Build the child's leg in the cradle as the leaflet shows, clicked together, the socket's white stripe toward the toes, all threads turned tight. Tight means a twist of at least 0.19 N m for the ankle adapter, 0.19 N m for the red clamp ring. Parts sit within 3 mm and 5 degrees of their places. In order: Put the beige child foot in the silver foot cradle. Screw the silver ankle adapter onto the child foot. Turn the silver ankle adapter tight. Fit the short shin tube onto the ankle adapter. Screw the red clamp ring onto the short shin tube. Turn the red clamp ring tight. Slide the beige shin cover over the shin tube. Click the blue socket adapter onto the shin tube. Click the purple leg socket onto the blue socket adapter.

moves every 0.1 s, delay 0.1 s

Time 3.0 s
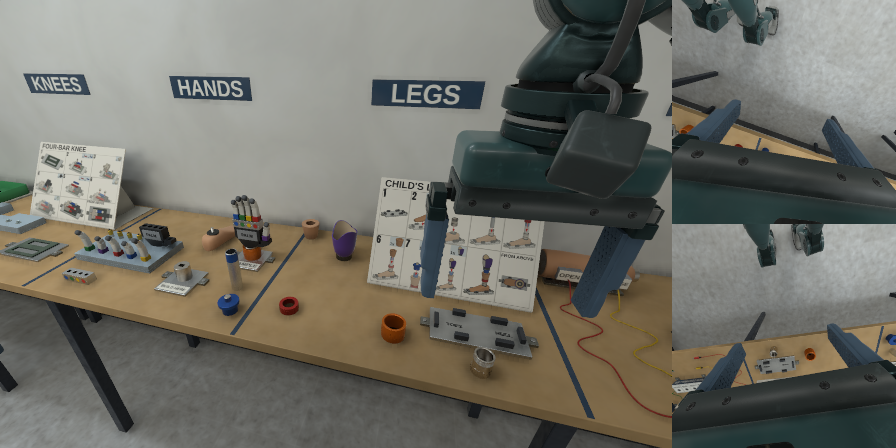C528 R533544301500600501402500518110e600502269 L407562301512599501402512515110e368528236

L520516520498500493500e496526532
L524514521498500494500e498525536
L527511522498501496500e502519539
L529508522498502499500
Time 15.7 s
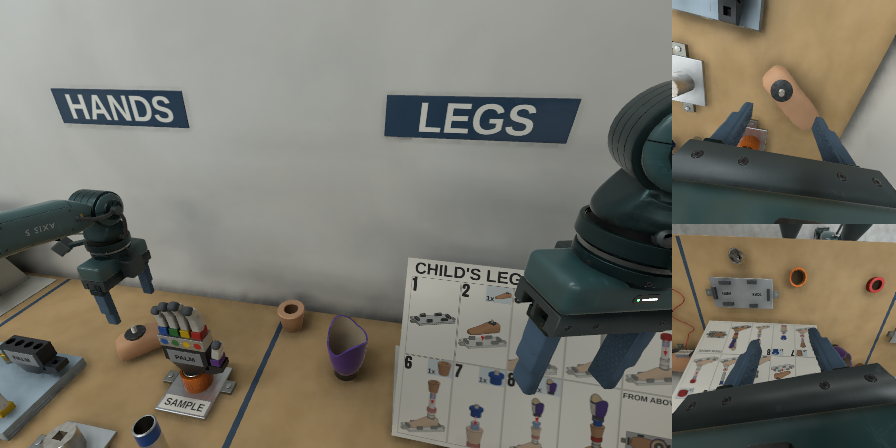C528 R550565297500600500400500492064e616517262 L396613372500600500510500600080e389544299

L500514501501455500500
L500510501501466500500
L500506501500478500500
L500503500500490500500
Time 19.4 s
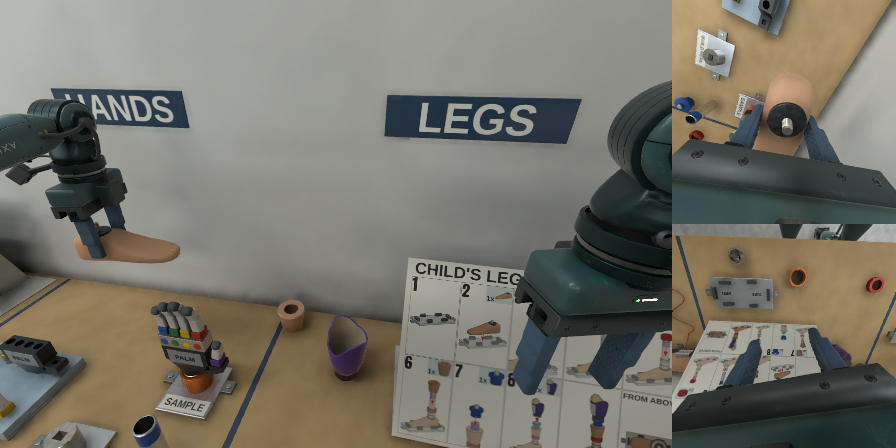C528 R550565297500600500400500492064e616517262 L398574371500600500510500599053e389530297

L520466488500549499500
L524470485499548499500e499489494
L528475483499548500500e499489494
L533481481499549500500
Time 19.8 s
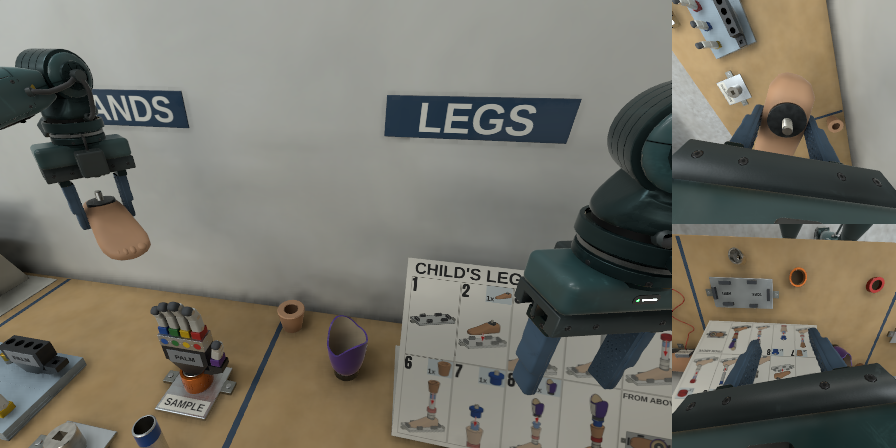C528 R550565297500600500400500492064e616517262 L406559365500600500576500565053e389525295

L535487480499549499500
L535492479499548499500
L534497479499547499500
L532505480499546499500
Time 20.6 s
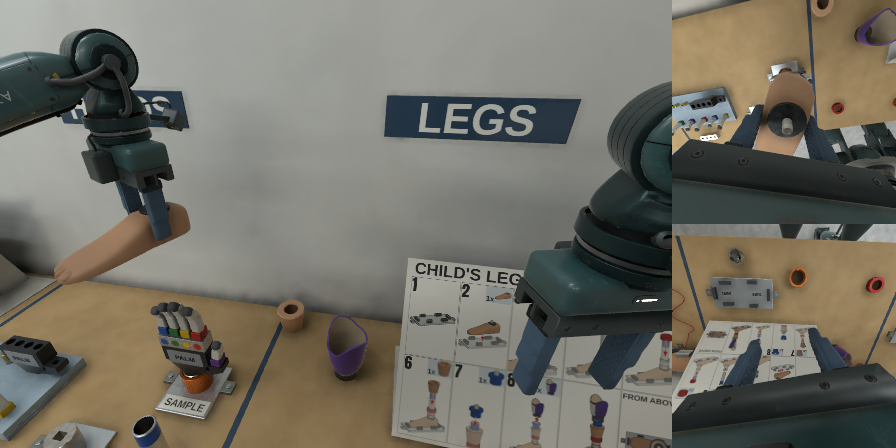C528 R550565297500600500400500492064e616517262 L432557350500600501580501440053e388525294

hold
L500499500499500500500
hold
hold
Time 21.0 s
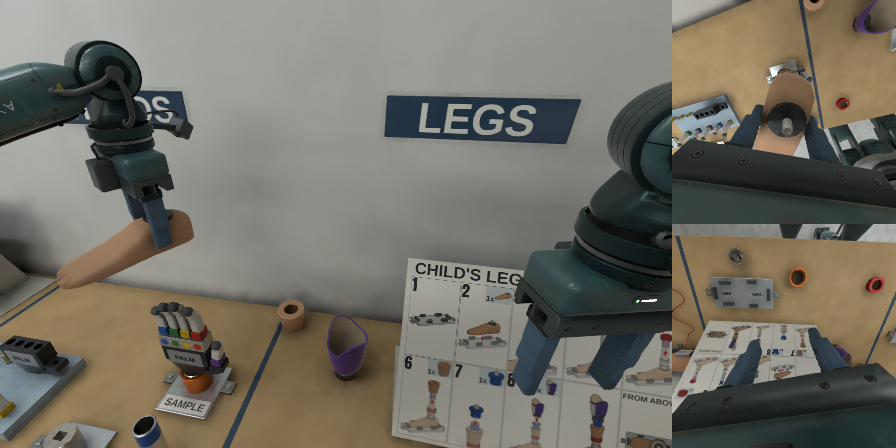C528 R550565297500600500400500492064e616517262 L433558350500600500576500435053e387526294

B500499497
B498497487
B496495472
B494492458
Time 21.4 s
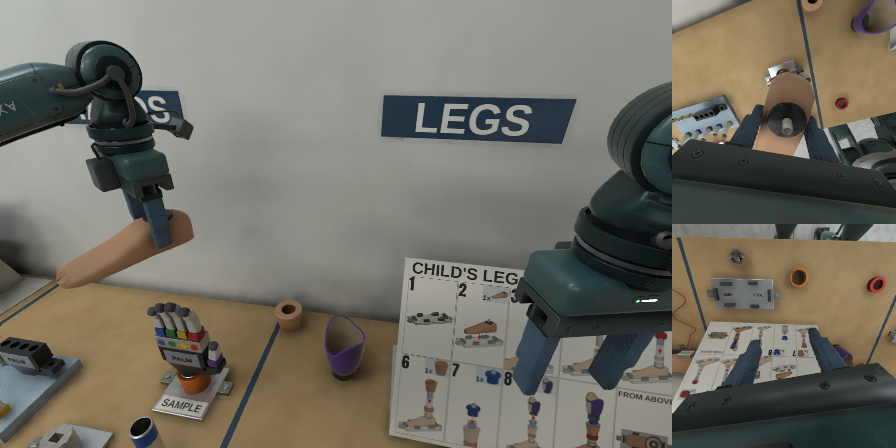C528 R550565297500600500400500492064e617517262 L433559350500600500576500435053e388526293

B493490447
B492488438
B490487432
B490486429
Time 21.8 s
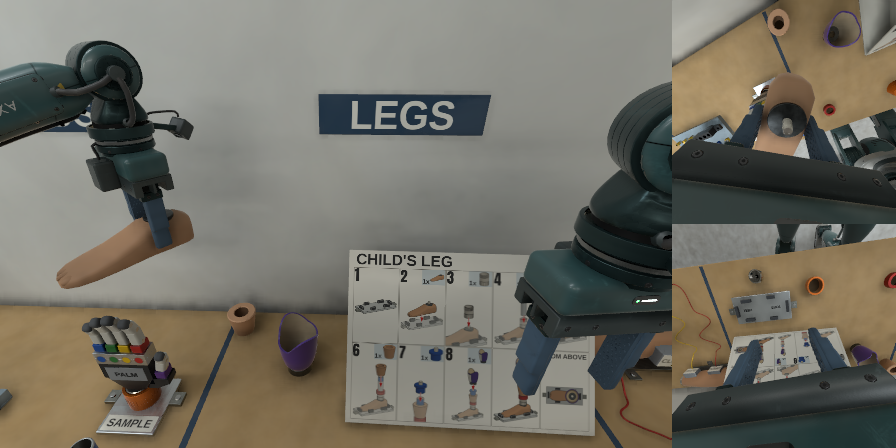C528 R550565297500600500400500492064e616517262 L433559350500600500576500435053e388526293

B490486430
B491487433
B491489440
B493491449
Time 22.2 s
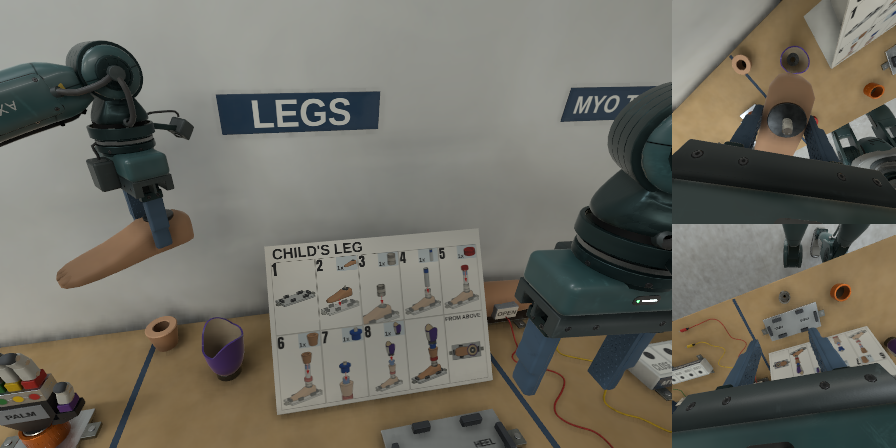C528 R550565297500600500400500492064e616517262 L432559350500600500576500435053e387526294

B495493461
B497495474
B498498488
hold
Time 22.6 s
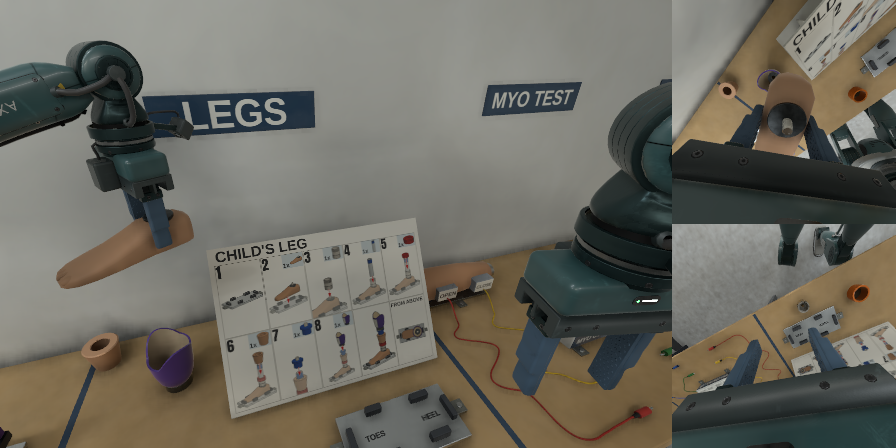C528 R550565297500600500400500492064e616517262 L432558350500600500576500435053e387526294

hold
hold
hold
hold
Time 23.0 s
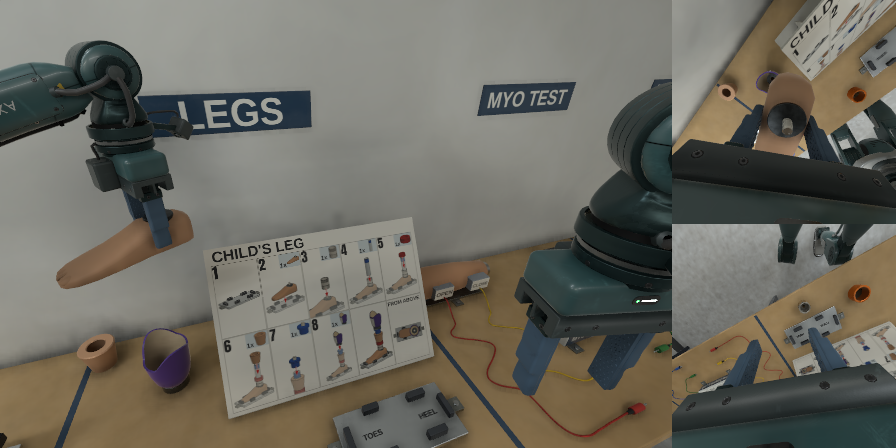C528 R550565297500600500400500492064e616517262 L432559350500600500576500435053e388526293

hold
L515508498500502500500
L533518496500505500500
L547526494500507501500
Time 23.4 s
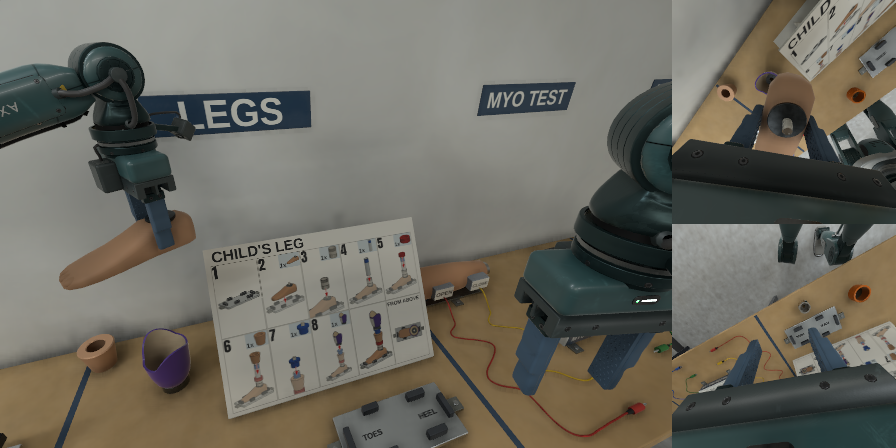C528 R550565297500600500400500492064e616517262 L435560350500600500575500434053e388526294

L555531493500508500500
L558533493500508500500
L559533493500508500500e533502525
L559534493500508500500e536502524
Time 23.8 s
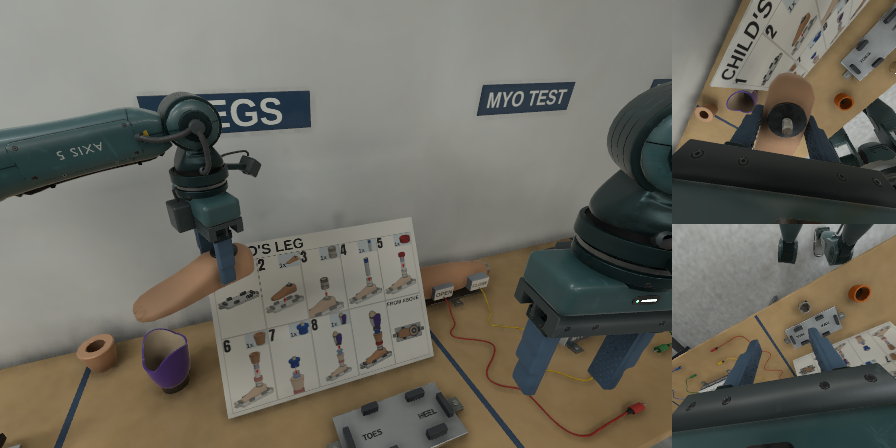C528 R550565297500600500400500492064e616517262 L458573347500600500567500426053e398528303

L559534493500509500500
L558533493500509500500
L559533493500508499500
L559533493501508499500
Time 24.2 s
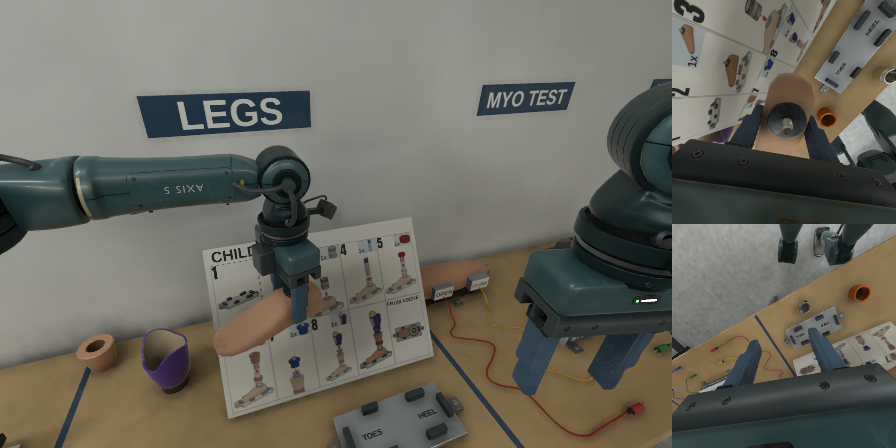C528 R550565297500600500400500492064e616517262 L484589343499600500557500418053e415531314

L558534493501509500500
L557535494500509500500
L556538495500508500500
L552541495501508500500
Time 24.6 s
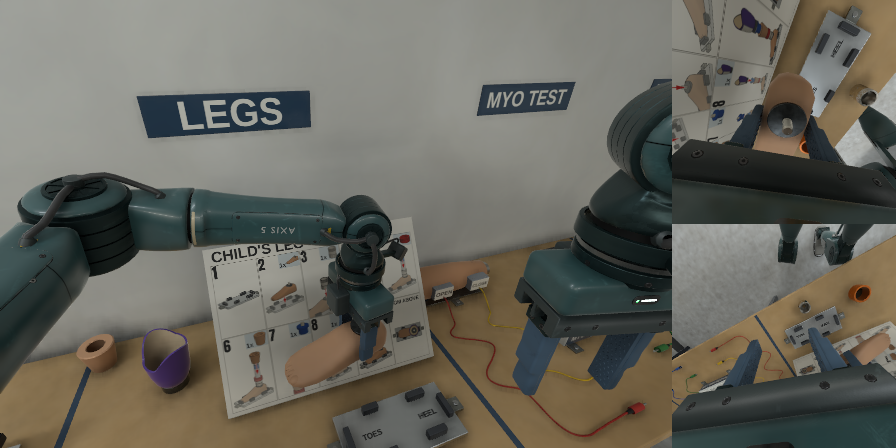C528 R550565297500600500400500492064e616517262 L510605340500600499546500411053e439539321

L545543495501508500500e547523495
L530538497501506500500
L515529500501504500500
L505515501500502499500
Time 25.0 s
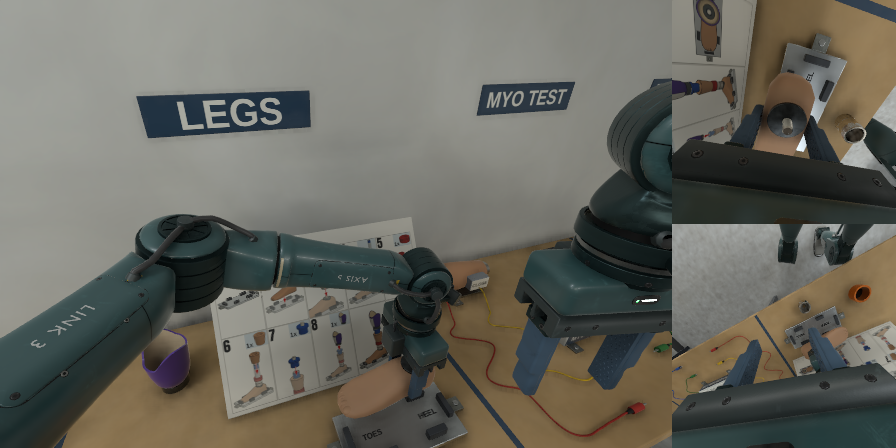C528 R550565297500600500400500492064e616517262 L530623337499600500536500407053e459549319

L501504501
L500499501
hold
L500499499
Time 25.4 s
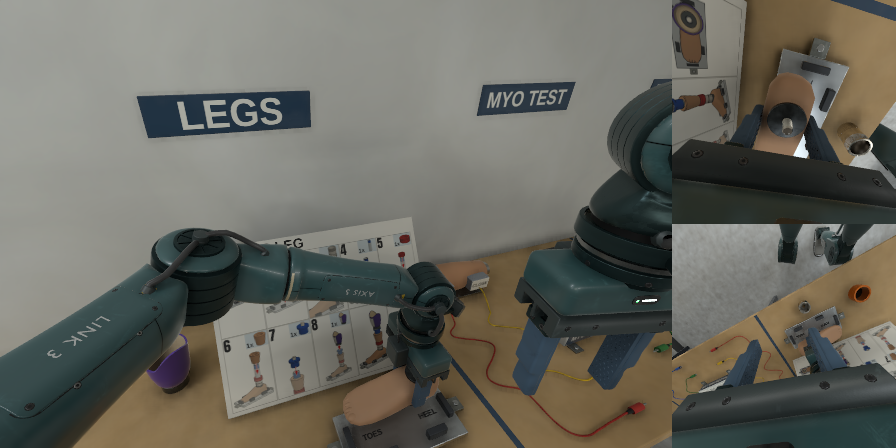C528 R550565297500600500400500492064e616517262 L531627337500600500534500406053e461552319

L502500495
L505501490500501501500
L506502488
L506503488
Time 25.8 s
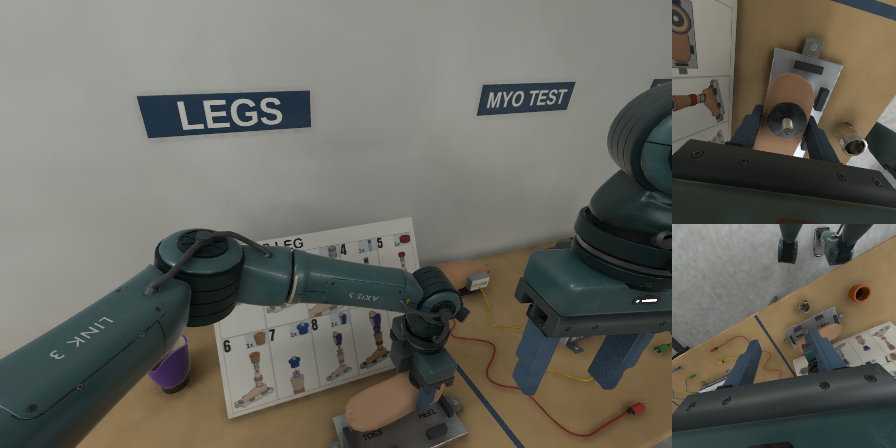C528 R550565297500600500400500492064e616517262 L533628334500600500533500406053e462552318

L505503490
L504503492
L502504496
L500505499
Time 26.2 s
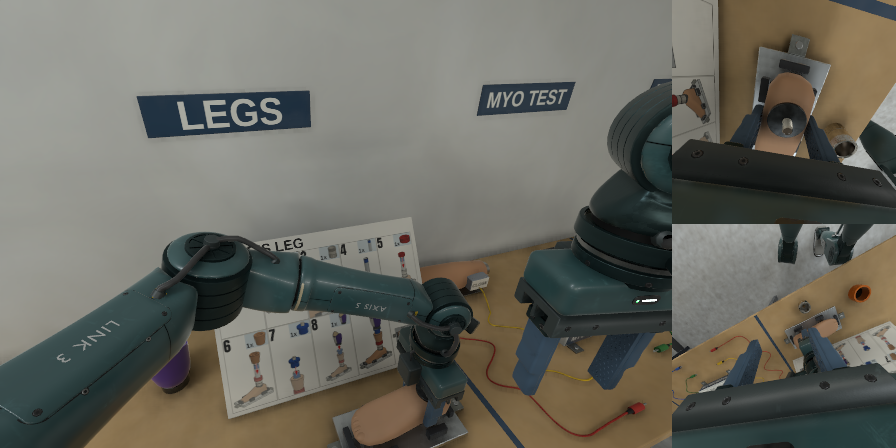C528 R550565297500600500400500492064e616517262 L535630331500600500533500406053e464553318

L499506500
L500507500
L500507500
L500507500501500500500
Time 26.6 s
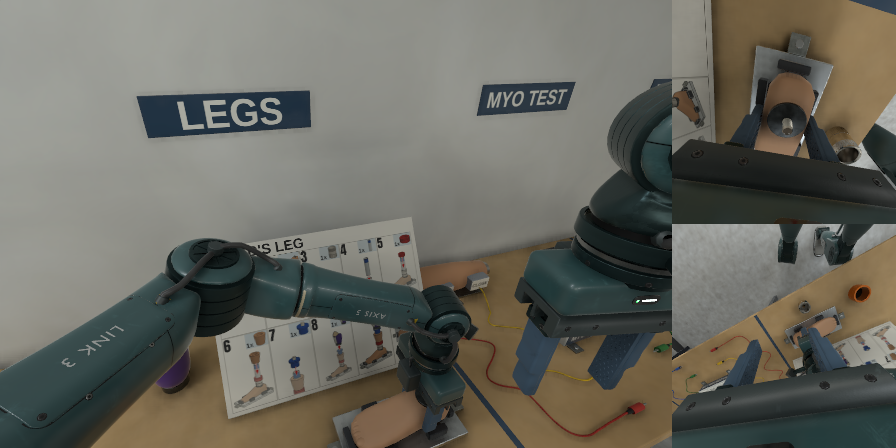C528 R550565297500600500400500492064e616517262 L535633330500600500533500406053e464555318

L500506500
L500504499
hold
hold
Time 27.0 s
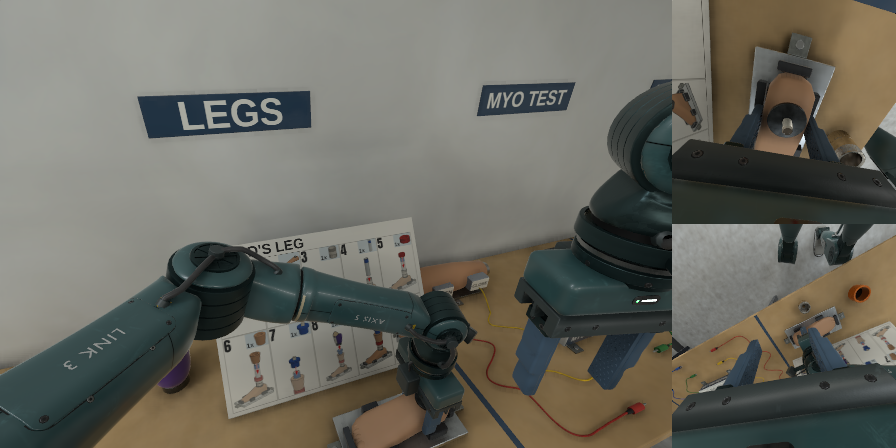C528 R550565297500600500400500492064e616517263 L535634331501600501534501406053e464556318

L499502500
L499502500499500501519
L499501499
hold
L500500500
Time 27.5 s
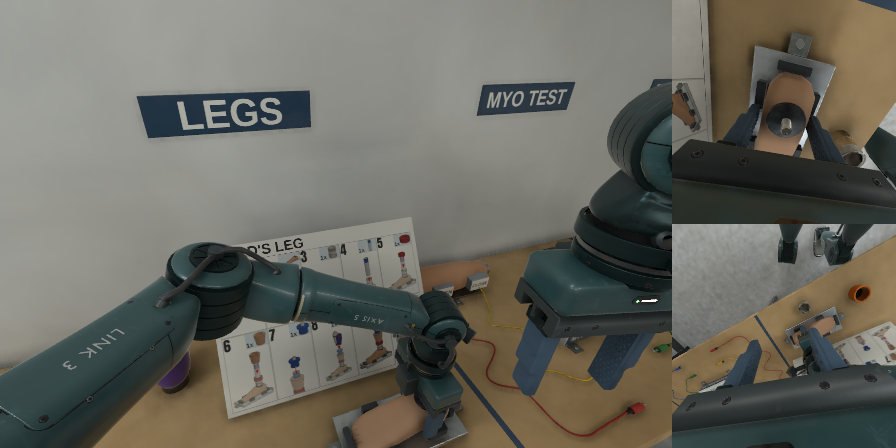C528 R550565297500600500400500492064e616517262 L535635330501600500534500406068e464556318

L500497500500500501500
L500483500
L499465500500500500496
L490450500
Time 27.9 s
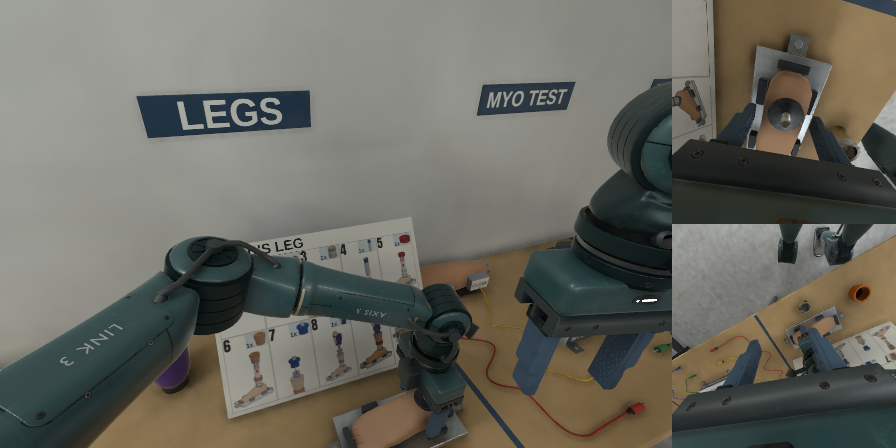C528 R550565297500600500400500492064e616517262 L535629330500600500533500406072e464554318

L479444500499500500492
L467445500
L457450500499500501494
L451453499
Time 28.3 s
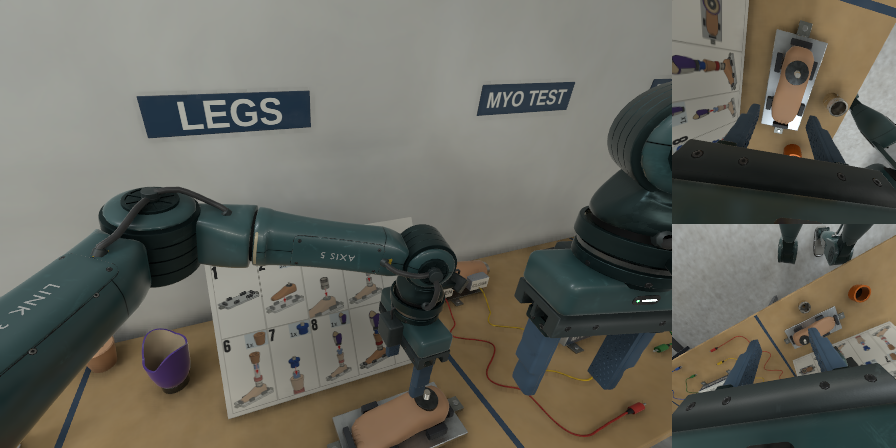C528 R550565297500600500400500492064e616517262 L523605331500600500533500406058e452541320

L449455499499499500500
L448456500
L448456500499500501500
L449457500e454480483
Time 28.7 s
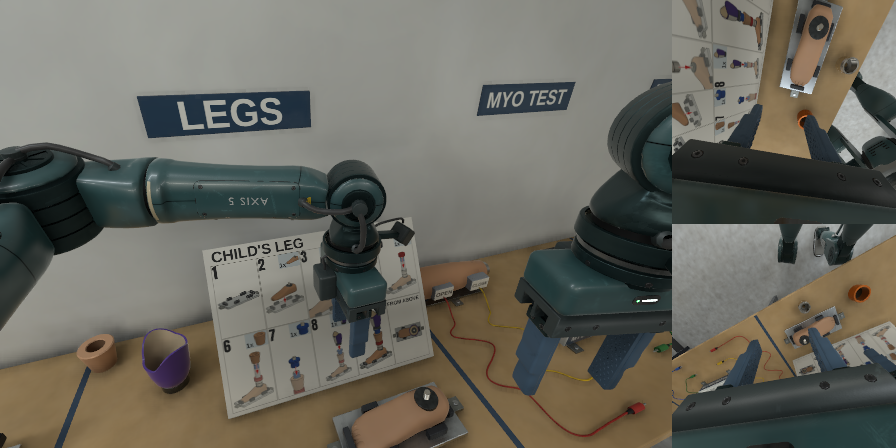C528 R550565297500600500400500492064e616517262 L501585331500600500534500406057e429530318

L451460500
L461469499
L473478500
L486489501
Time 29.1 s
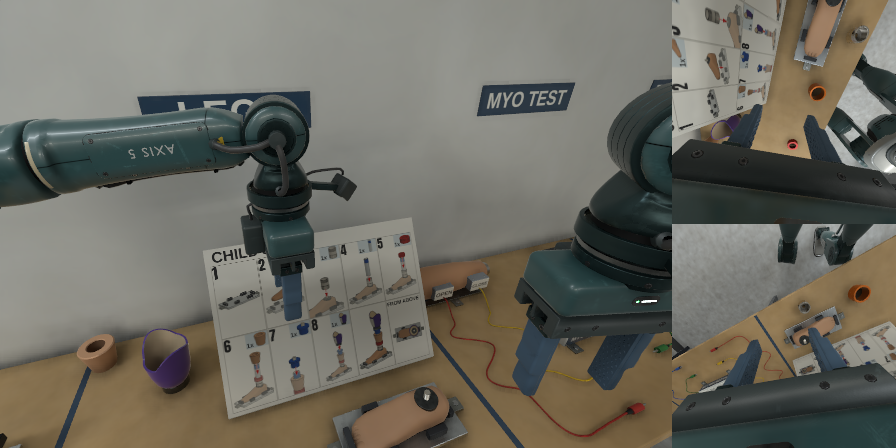C528 R550565297500600500400500492064e616517262 L482570330500600500533500406057e411524311

L496497500
hold
L500500500
B500500501
B498502508
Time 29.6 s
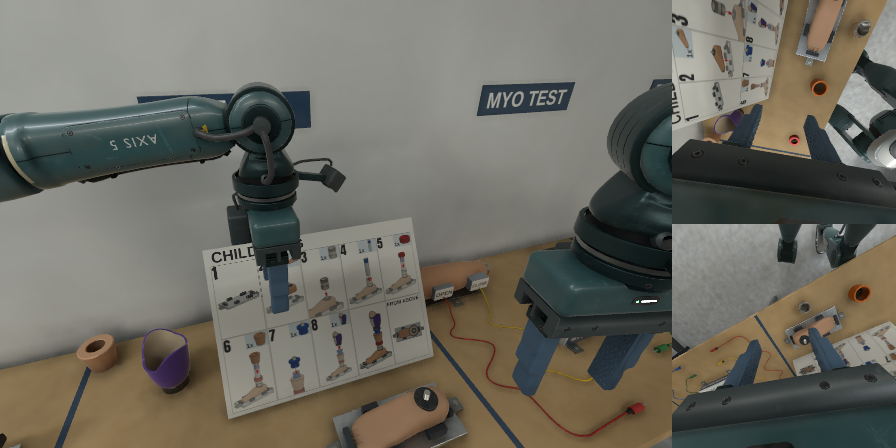C528 R550565297500600500400500492064e616517262 L480568330499600500533500406057e409523309

B495506520
B491510534
B487512547
B484515558
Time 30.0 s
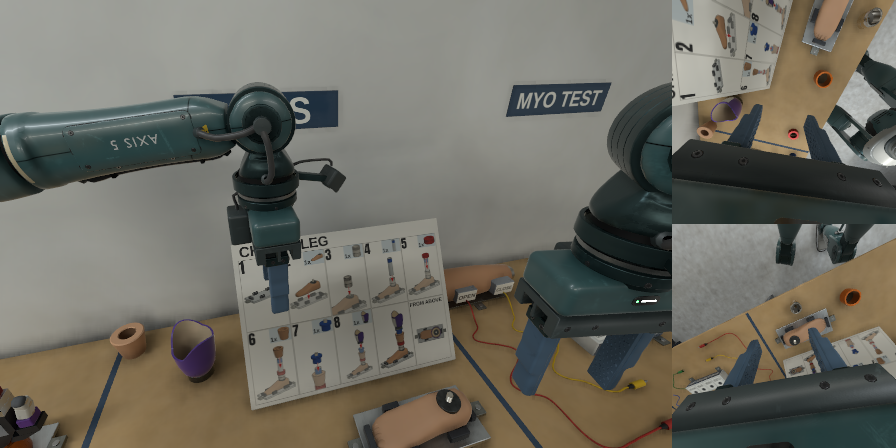C528 R550565297500600500400500492064e618517260 L479568330499600500533500406057e411523311

B482517565
B480518569
B480518571
B481517569
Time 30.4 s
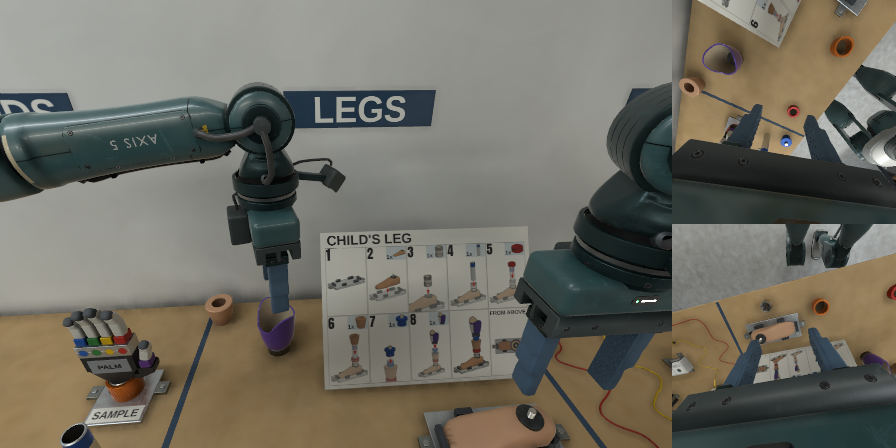C528 R550565297500600500400500492064e619517260 L480568330499600500533500406057e413523312

B482516564
B485515556
B488512547
B491509534
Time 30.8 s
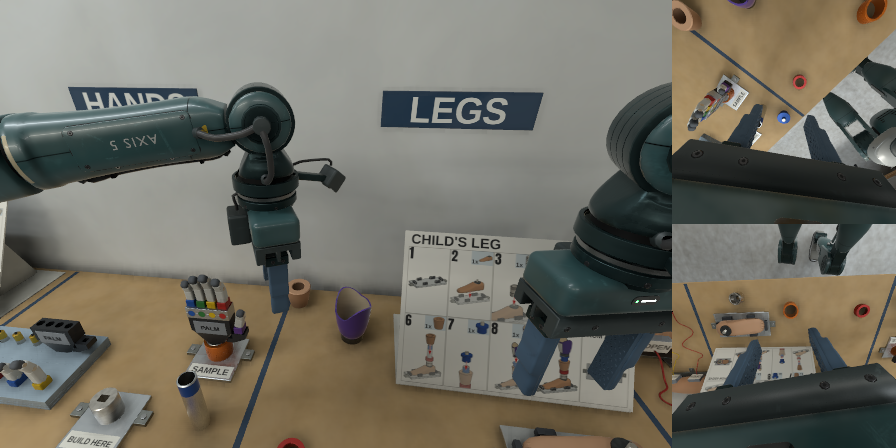C528 R550565297500600500400500492064e618517261 L480568330499600500533500406057e411523311

B494505520
hold
hold
hold
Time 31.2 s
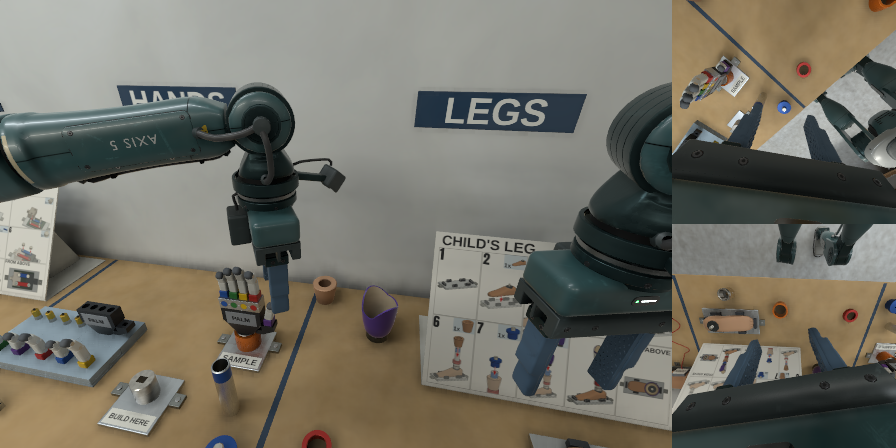C528 R550565297500600500400500492064e616517263 L480568330499600500533500406057e409523309

hold
hold
R510511497500501500500
R522523494500503500500
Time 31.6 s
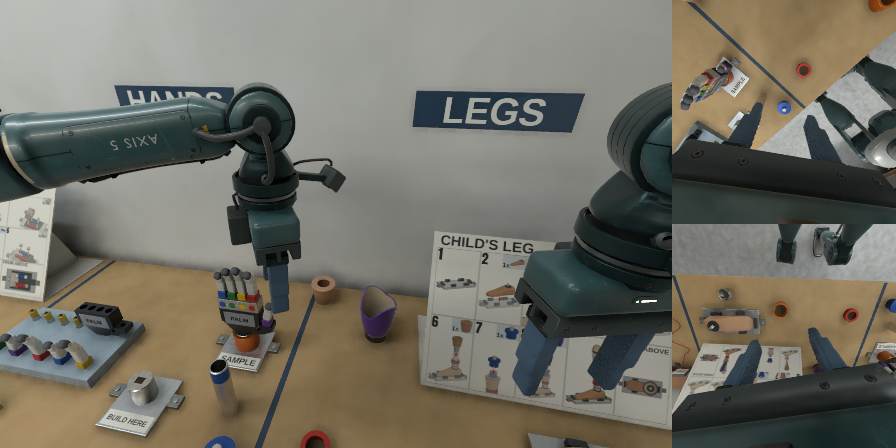C528 R550566297500600500400500492064e616517262 L480568330499600500533500406057e409523309

R531532491500505500500
R537538489500505500500
R540542488500505500500
R540543488500506500500e519525460
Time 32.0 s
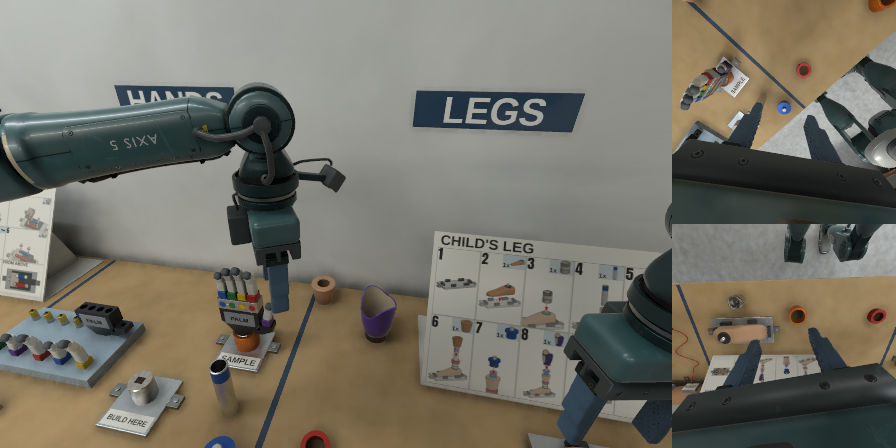C528 R565581293500600500400500499064e625527252 L480568330499600500533500406057e409523309

R539543488500506499500
R539543488500505499500
R538545489500505500500
R536546490500506500500
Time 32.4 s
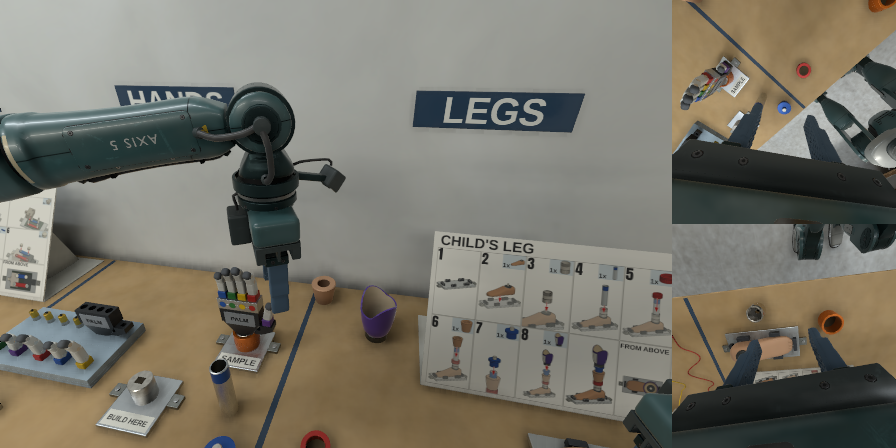C528 R583601288500600500400500508064e632539234 L480568330499600500533500406057e409523309

R531546490500506499500
R526544492500505499500
R517536495500504500500
R509526497500503500500
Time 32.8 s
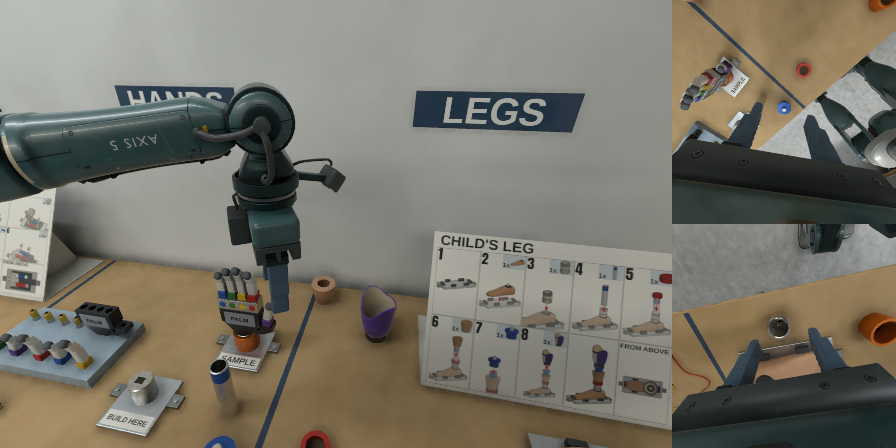C528 R596621284500600500401500516064e634545223 L480568330499600500533500406057e409523309

R503514499
hold
hold
hold
hold
